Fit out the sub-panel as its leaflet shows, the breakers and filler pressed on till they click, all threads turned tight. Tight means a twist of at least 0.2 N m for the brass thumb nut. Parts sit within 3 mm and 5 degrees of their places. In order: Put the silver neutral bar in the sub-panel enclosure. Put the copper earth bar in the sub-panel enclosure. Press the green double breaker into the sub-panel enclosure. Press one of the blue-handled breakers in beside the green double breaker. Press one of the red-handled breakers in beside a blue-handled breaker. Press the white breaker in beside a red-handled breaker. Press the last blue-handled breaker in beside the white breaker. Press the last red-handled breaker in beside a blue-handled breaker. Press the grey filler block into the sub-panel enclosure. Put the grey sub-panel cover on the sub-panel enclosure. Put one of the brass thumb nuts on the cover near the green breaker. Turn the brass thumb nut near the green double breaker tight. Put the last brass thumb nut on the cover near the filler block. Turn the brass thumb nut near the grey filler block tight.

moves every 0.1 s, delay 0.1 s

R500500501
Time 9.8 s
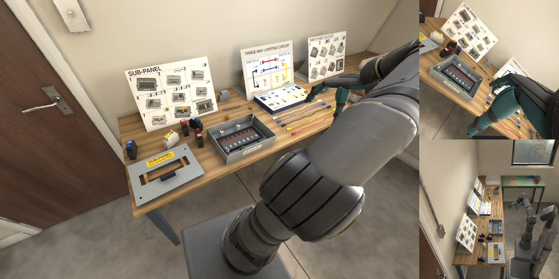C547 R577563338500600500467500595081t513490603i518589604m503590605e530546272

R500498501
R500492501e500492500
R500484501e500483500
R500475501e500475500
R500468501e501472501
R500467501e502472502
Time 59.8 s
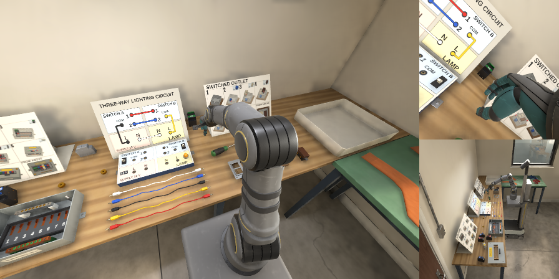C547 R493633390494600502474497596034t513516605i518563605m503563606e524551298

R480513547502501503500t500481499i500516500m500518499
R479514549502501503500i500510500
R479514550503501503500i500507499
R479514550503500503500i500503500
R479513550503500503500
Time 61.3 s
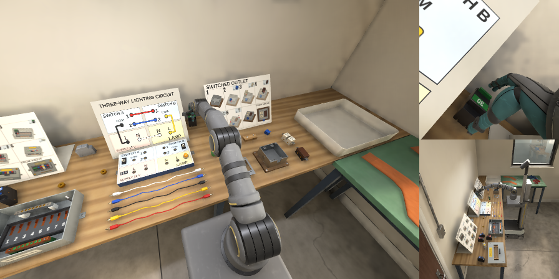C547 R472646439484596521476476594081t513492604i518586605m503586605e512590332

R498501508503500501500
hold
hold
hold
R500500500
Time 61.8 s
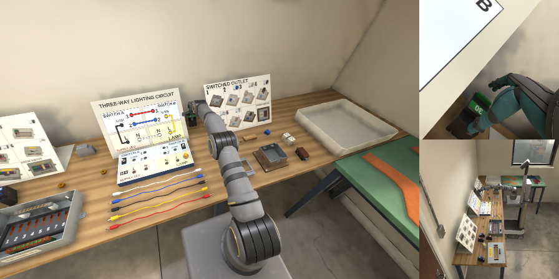C547 R471647443482595525476471593081t513492604i518586605m503586605e512596334

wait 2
R500503500
R501507500
R501513500
R501518500
R500519500
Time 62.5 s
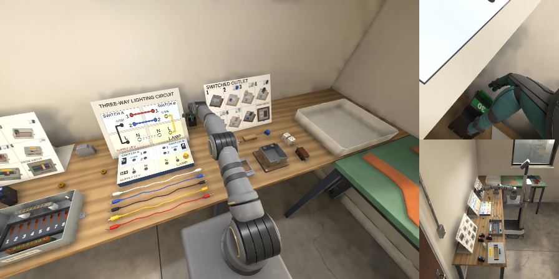C547 R471650443482595525476471593081t513492604i518586605m503586605e512597334

R500518500
R500514500
R501510500
hold
hold
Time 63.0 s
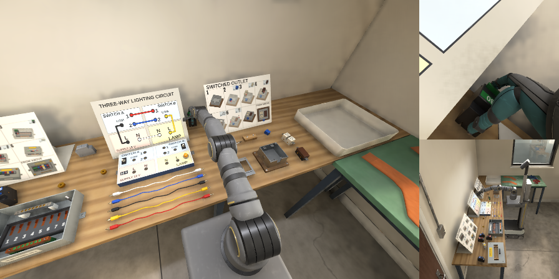C547 R471656443482595525476471593081t513492604i518586605m503586605e511601335

R500500500500500499500
R500500500
hold
hold
Rt500507501i500501500m500493501
Rm500488501
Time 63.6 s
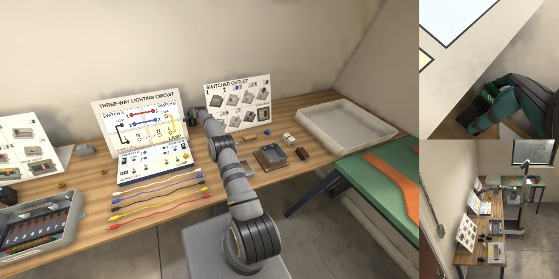C547 R471656443483595525476471593081t513492604i518587605m503586605e511601335

Rt500507500
Rt500504500m500495500
Rt500504500m500501500
Rt500501500i500499500m501500500
Rt500517500i500489502m501494499
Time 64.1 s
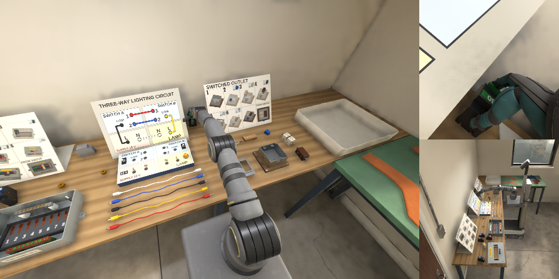C547 R471656443483595525476471593069t513500605i518587605m503576606e511601335

Rt502535496i499478503m500487498
Rt503547489i499471502m500484497
Rt504548489i499475501m500487498
Rt505549487i499477500m500488498
Rt505550487i499479500
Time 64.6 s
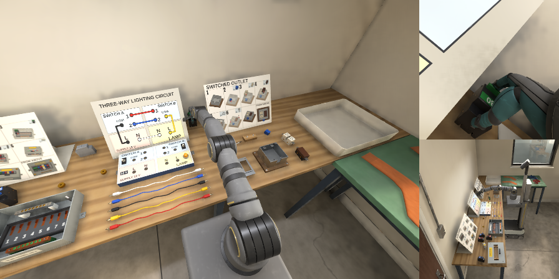C547 R471656443483595525476471593061t512501605i517577607m503571605e511601335

hold
Rt505548488i500479500
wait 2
R501500498t505549487
R502498496
R504495490
R507493484
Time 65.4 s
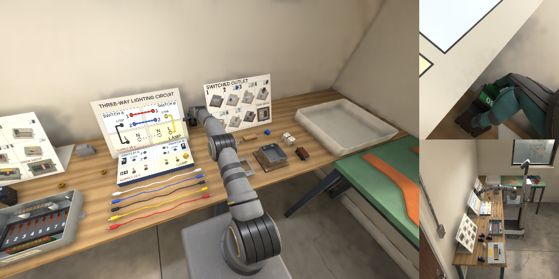C547 R471655442483595525476471593060t513501605i518577607m503571605e511600335

R511494476
R513495470
R514497467
R513498468
R511501475t504548487i499481500
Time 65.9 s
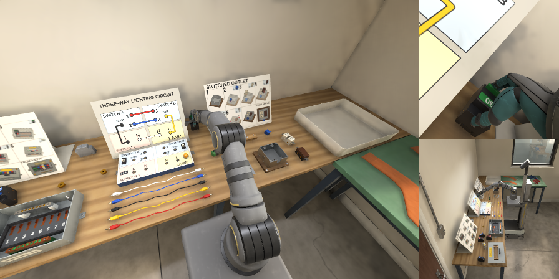C547 R475654432483595526476471593059t513502605i518576608m503572605e515584330

R507502483
hold
hold
R501499499
hold
hold
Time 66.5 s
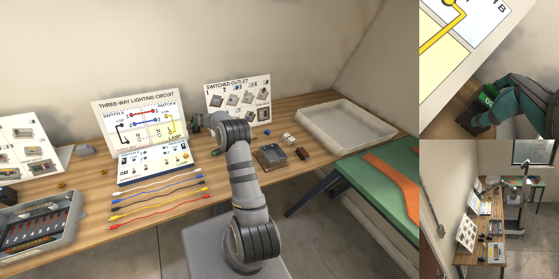C547 R478655426483595525476471593059t513502605i517576608m503572605e517578328

hold
R501501500
R501502500
R501504500
R500505499
R500499500
hold
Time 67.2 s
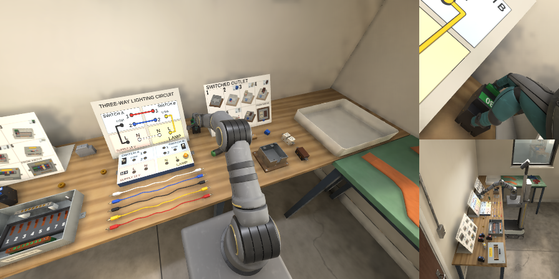C547 R478655427483595526476471593060t513502605i517577608m503572605e517578328

hold
Ri500482500m501488499
hold
hold
R500500499t503541492i499486500m500490498
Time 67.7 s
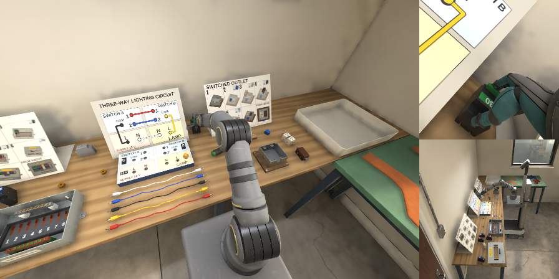C547 R478655426483595525476471593059t513502605i518577608m504572606e517578328

Rt501516500i499495501m500496500
Rt500499500i500501500m500501500
Rt500499500i500501500
Rt500499500i500502500m500502500
Rt500499500m500502500
Rt500496500i500502500m500506500
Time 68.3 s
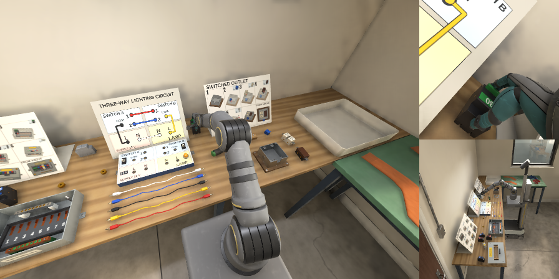C547 R478655426483595525476471593064t512499604i517578607m504573606e517578328

Rt500495500i500506498m500510499
Ri500510497
Rt500499500
Rm500502500
hold
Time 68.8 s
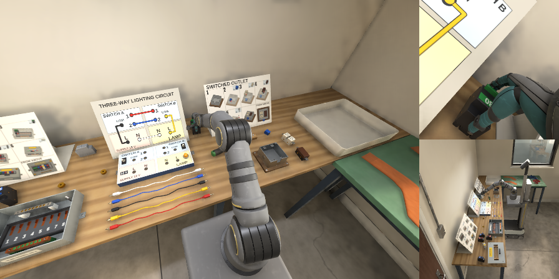C547 R478655426483595525476471593079t512493604i517585605m504583605e517578328

Rt500501500i501500500
R501500500i500498501
Ri500497501
R500500501498500499500i500496501
R500499503495501497500
R499497504492501495500
R499494506489502493500
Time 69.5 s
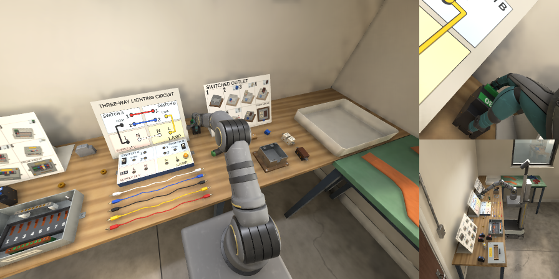C547 R478655426484596525476472593077t512495605i518585605m504584605e516578328

R499493506486502491500
R499493506485502491500
R498494505487501491500
R499495504490500493500
R499496502494500496500
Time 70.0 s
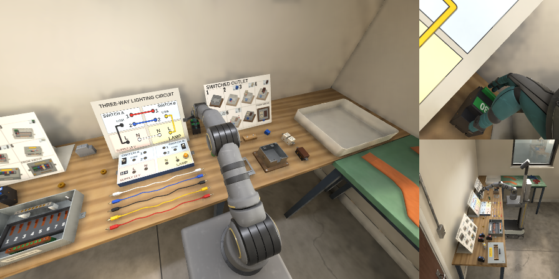C547 R478653428496600506476493597077t512495604i518584606m504584605e510584329

R500498501497500498500
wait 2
R501499500
hold
R501500500t500505500i500495500m500495500
R501502499500499500500t500511500i500490500m500489500
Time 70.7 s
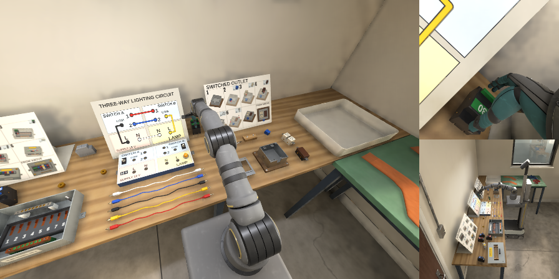C547 R477652429500600501476499597077t512495604i518584606m504584605e509588330

R501505497499498500500t500512500i500489500m500488500
R501506496499497500500t500511500i500490500m500488500
R501505496499497500500m500493500
R500503498t501510500i500494500
R500501499500499500500t500501500i500499500
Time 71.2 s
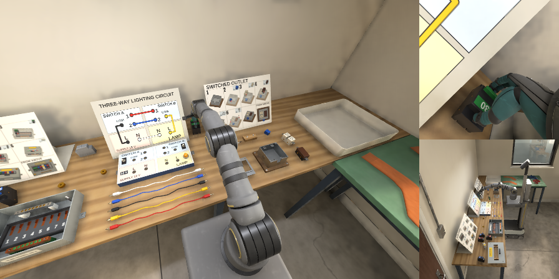C547 R478654428500600500473500596049t512509605i518570606m504569605e510587331

Rt500501500i500499500
Rt501518497i500488498m500493499
Rt503535490i499477495m500487497
Rt504542484i499472492m500484495
Rt504537487i499476494m500486496
Rt503534489m500485496
Rt502528492i500481496m501488498
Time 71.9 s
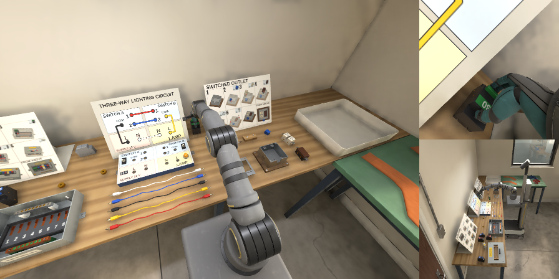C547 R477654427500600500473500596042t512513605i517567605m503568605e510587331

Rt501520496i500486498m501491499
Rt501514498i501490499m501493499
Rt501511498i500492499m500494499
Rt500508499i500494500m500495500
R501499500t500506500i500496500m500496500
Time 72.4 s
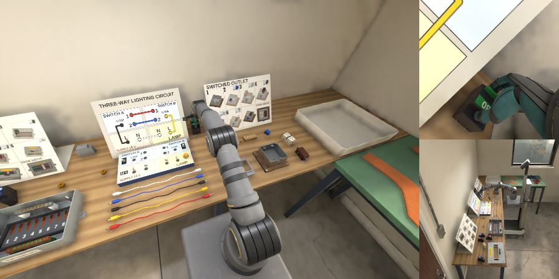C547 R477654427500600500473500596043t512512605i518567605m504567605e510587331

R501490500t500510499i500494500
R501478500t501517498i500491499m500494499
R500458500t501524495i500487498m500492498
R500441500
R501433497t501522496m500491498
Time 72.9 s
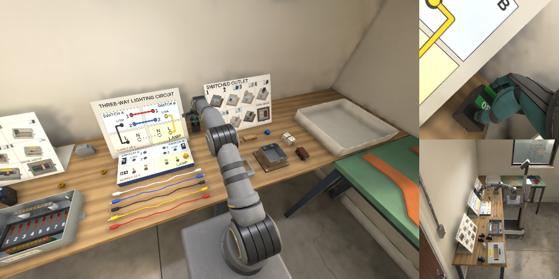C547 R478649427500600500473500596043t513511605i518567606m503567606e510585330

R503434492t501519496i499488498m500492498
R509450477t501517497i499489498
R514467460t501515498i499491499m500493499
R520484444t501514498i500492499m500494499
R522493435
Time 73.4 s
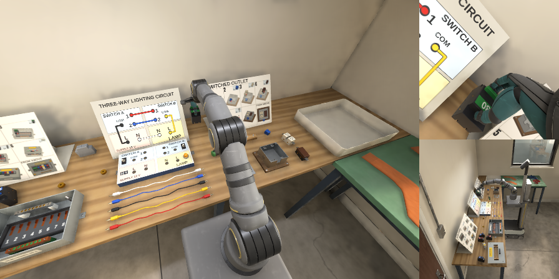C547 R480626419500600500473500596043t512511605i517567606m503567606e512572322

R524498431
R524500431t501515498
R521500440i500491499
R517500453
R510500471m500493498
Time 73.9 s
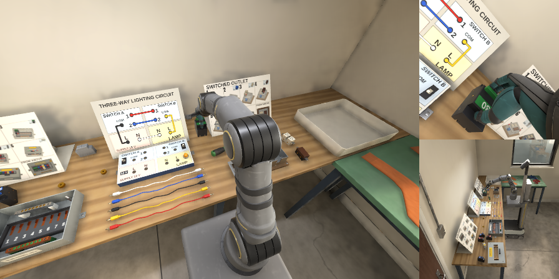C547 R489625393500600501473499596043t513511605i518567606m503567606e520552300

R505500485
R502500495
hold
Rt501517497
hold
B500501500
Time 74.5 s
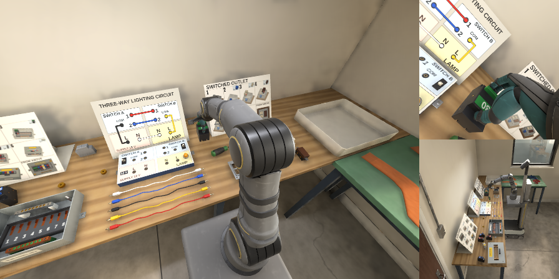C547 R491625388500600500473500596043t513511605i518567606m503567605e522549293

Ri499490498 B500504500
Rt500518497 B499509500
B498514500
Ri500489499 B498519500
Rt501519497m501492498 B497525500
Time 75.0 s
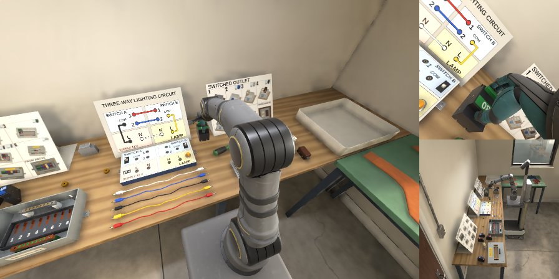C547 R491625388500600500473500596043t512511604i517567605m503567605e522550294

B497530499
B496534499
Rt501518497 B496538499
B495543500
B495547500
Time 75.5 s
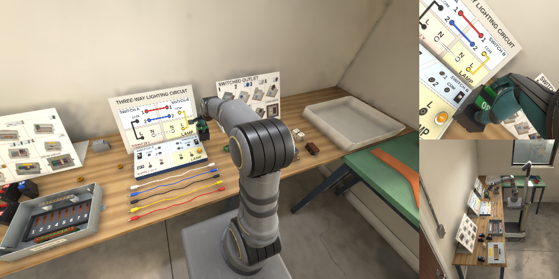C547 R491625388500600500473500596043t512511605i518567606m504567605e521550293

B494551499
B494555499
B494559499
B494562499
B493565499
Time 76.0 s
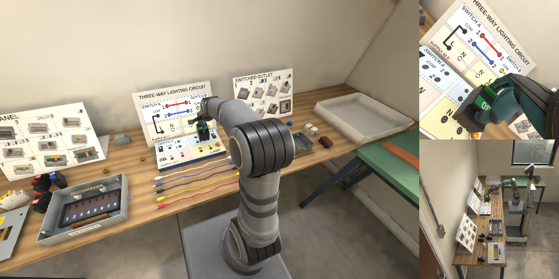C547 R491625388500600500473500596043t512511604i518566606m504567605e521550293

B492567499
Rt501517497i499490498m500493498 B492570499
B492572499
B492574499
Rt502519497 B492575499
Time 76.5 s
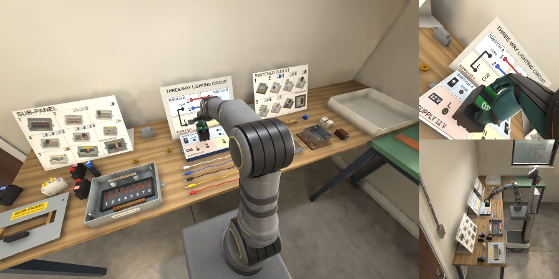C547 R491625388500600500473500596043t512511604i517566605m504567605e525550295

B492576499
Rt502521496i500489498m500492498 B492576499
B492577499
B492577499
B491577499
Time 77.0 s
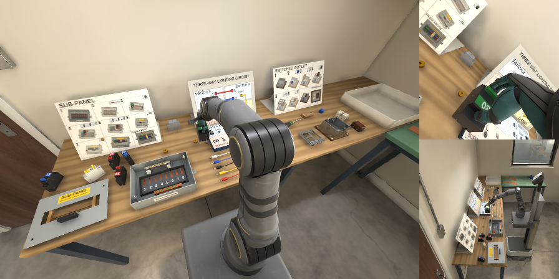C547 R491625388500600500473500596043t513511604i517566605m503567605e522550293

Rt501519497i500489499 B491576499
B492574499
B492573499
R501499501 B492571499
Rt500518497i500490498m500493498 B492570500
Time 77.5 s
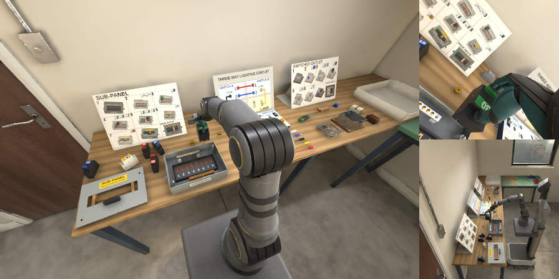C547 R491625388500600500473500596043t513511605i518566605m503567605e525550295

B493567500
B493565499
B494561499
B494558499
B494554499
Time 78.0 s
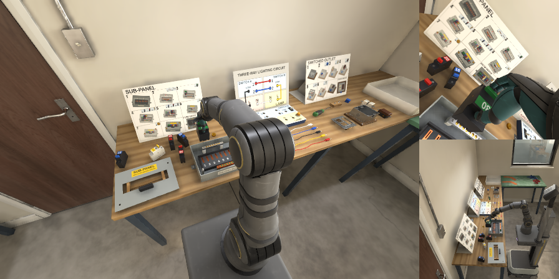C547 R491625388500600500473500596043t512511604i518566605m503567605e525549295

Rt501519497i499489499 B494551499
B495547500
B495543500
B496538499
B496533499
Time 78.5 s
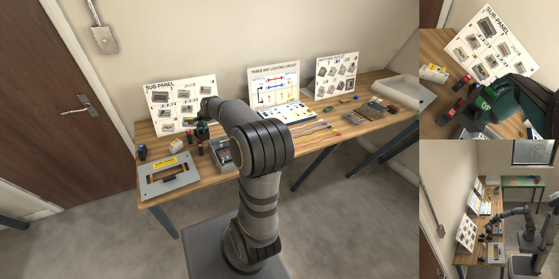C547 R491625388500600500473500596043t512511604i517567605m503567605e522549293

B497528500
B498524500
B498519500
B498514500
B499508500
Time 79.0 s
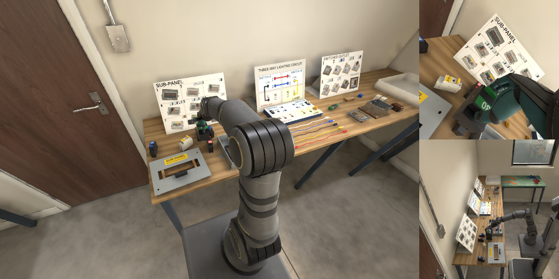C547 R491625388500600500473500596043t512511604i517567605m503567605e523549294

hold
hold
hold
hold
hold
R504499500499508500500t501518497i500490499
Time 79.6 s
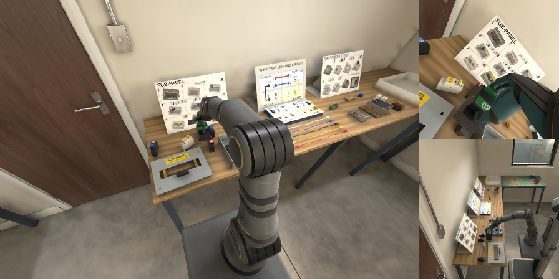C547 R491625388500600500473500596043t512511604i517567605m503567605e522549293

R508499500499517500500
R513499499498530500500
R517499498498540500500
R521499498498548500500
R522498499498551500500
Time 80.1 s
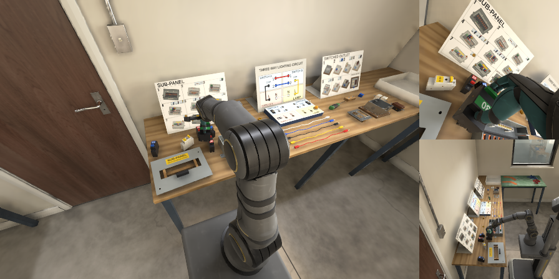C547 R495625387499600497506503600043t512511604i518567606m503567605e519549292

R523498499498553500500
R523498499498553501500
R523499498498553501500
R523499497498552502500
R523499497498552502500
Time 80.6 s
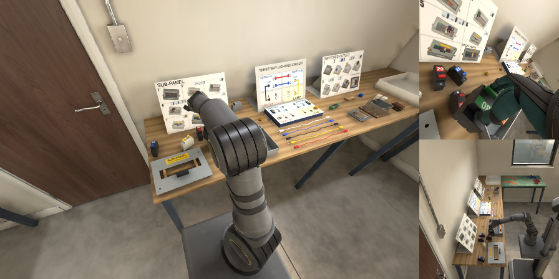C547 R504625386495600496571507570043t512511604i518567606m503567605e513552296

R523499497498552502500
R523499497499552502500
R523499497499552503500
R522499497500551503500
R522499497500551503500
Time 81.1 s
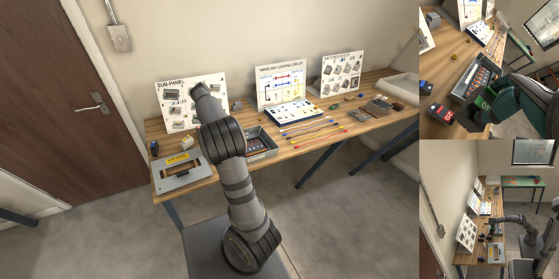C547 R513625385489599500599511503043t512511604i518567606m503567605e507559305

R522499497501551503500
R522499496501551503500
R522499496501551502500
R522499496501551502500
R523500496502549502500
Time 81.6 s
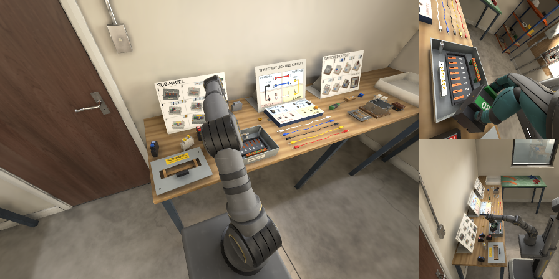C547 R521625384488599509580515442043t512511604i518567606m503567605e508566315

R524501496502544501500
R526508496500532500500
R526516497497520499500
R520533499493509498500
R512546500489504496500
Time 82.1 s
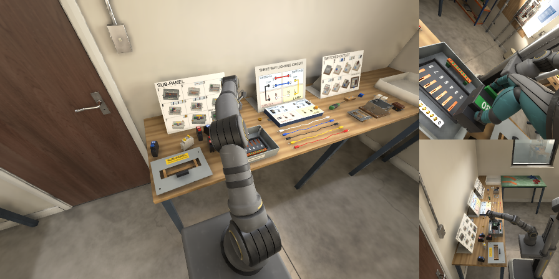C547 R531627383494599515537516408043t512511604i518567606m503567605e513571322

R505549501488501496500
R502542501490500496500
R501526500494499498500
hold
R500503500
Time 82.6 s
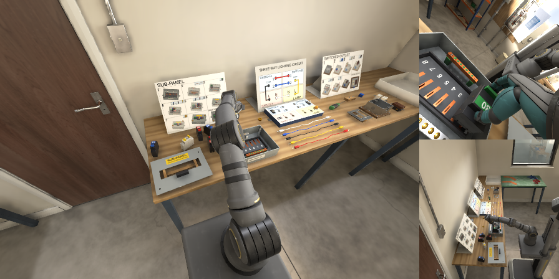C547 R534645382500600501534501406043t512511604i518567606m503567605e514582329

hold
hold
R500499500
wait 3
R500498499
hold
hold
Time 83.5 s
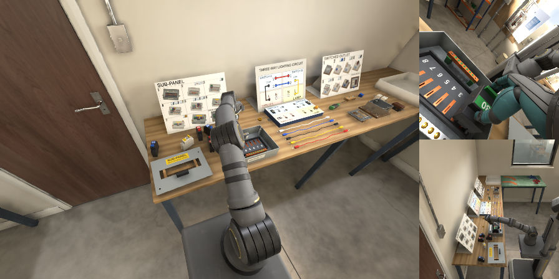C547 R534645383500600501535501406043t512511604i518567606m503567605e514583330

R500499500
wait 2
R500500500
R501501501500500499500
R501502501
R502504501500500498500
R502504501
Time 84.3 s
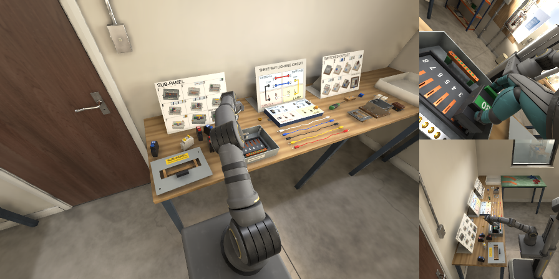C547 R534646383500600501535500406043t512511604i518567606m503567605e514584330

R501505501
R501505501
R500506500
R500506500
R500505499
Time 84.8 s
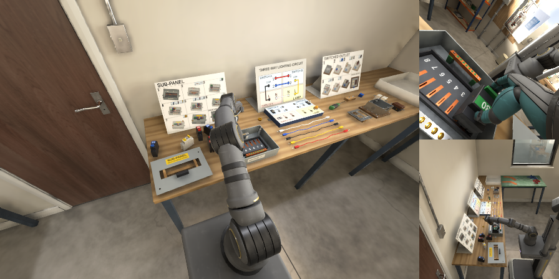C547 R535648383502600501535500406043t512511604i518567606m503567605e514585331

R500505500
R500505500
R500505500
R501505500
hold
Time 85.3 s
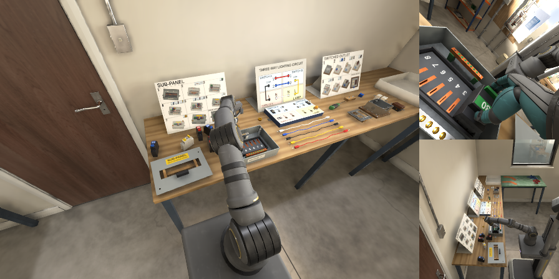C547 R535651383502600500535500406043t512511604i518567606m503567605e513586331

hold
R500499500
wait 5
R501503500t501512498i500493499m500495499
R501506500t500503500i500498500m500499500
R501508500t500499500i500501500m500501500
R500509500t500499500i500502500m500502500
R500510501t500498500i500503500m500503500
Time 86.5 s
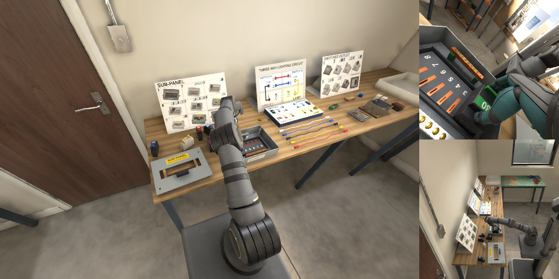C547 R535651383502600501535500406044t512510604i518567605m503567605e513586331

Rt500497500i500504500m500503500
R500510501t500496500i500505500m500505500
Ri500506501m500505501
Rt500495500i500507501m500505501
Rt500494500i500508501
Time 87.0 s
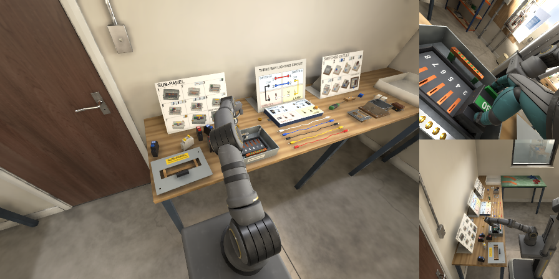C547 R535652384502600501535500406048t512509604i517568605m503570604e513586332

Rm500504501
Ri500509500m500504501
R501509500t501492500i500514500m500509501
R501507500t501486499i501521498m500516500
R501499499503500502500t501486499i501524497m501519500
R502484498507500503500t500495500i501523496m501517499
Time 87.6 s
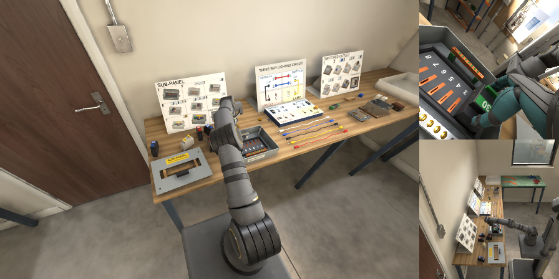C547 R535651384502600500535499406061t513500604i517572606m503575605e514587332

R499467497511498505500t500501501i500503500m501516500
R494452498513494506500t500504501i499492502m500498500
R482455498511485505500i499489503m499492501
R466468500506472503500i500493501m499491501
R451484501502460501500
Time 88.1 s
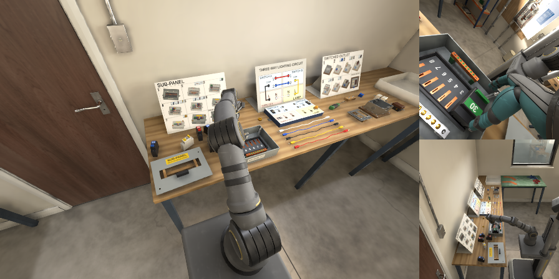C547 R533640383496599513540513409077t513496605i518584605m504587605e512574324

R442494502499453500500
R438498502498450499500m500499500
R436499501498449498500
R435500501498448497500
R435500501498448497500
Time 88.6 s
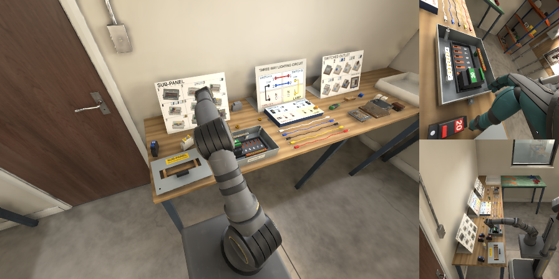C547 R510635383489599508586514451072t513497605i518581605m503582605e502568315

R435500502499448497500
R436500502500449497500
R436499502500449497500
R435500501500449497500
R435500501501448498500
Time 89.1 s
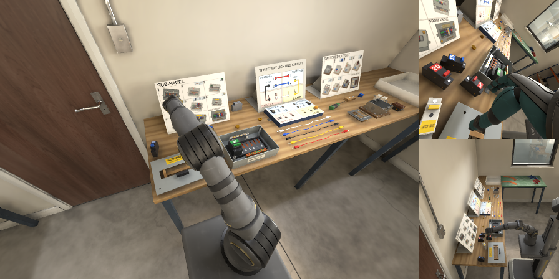C547 R483635384491600498597509521072t513497605i518581605m503582605e495567307

R435500501502448498500
R435499501502448498500
R435499501502449498500
R436499501502449499500
R436500501503449499500
